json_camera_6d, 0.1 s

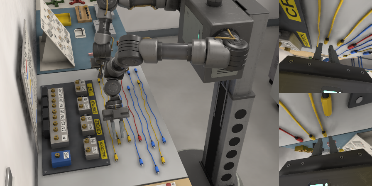R -214 -139 2043, -15 23 96, -98 12 -18, 21. L -90 185 1605, 14 99 -3, 97 -13 19, 21. Base. Camera 1135, 1 -81 -59
{"right": {"position": [-0.214, -0.139, 2.043], "rotation": [0.160, 0.966, -0.202, -0.975, 0.123, -0.184], "gripper": 0.021}, "left": {"position": [-0.090, 0.185, 1.605], "rotation": [-0.180, 0.058, 0.982, 0.974, -0.129, 0.187], "gripper": 0.021}, "base": [0.000, 0.000, 0.000]}

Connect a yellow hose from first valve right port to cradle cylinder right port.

{"right": {"position": [-0.214, -0.128, 2.052], "rotation": [0.156, 0.966, -0.207, -0.976, 0.118, -0.182], "gripper": 0.021}, "left": {"position": [-0.090, 0.196, 1.613], "rotation": [-0.180, 0.059, 0.982, 0.974, -0.127, 0.186], "gripper": 0.021}, "base": [0.000, 0.000, 0.000]}
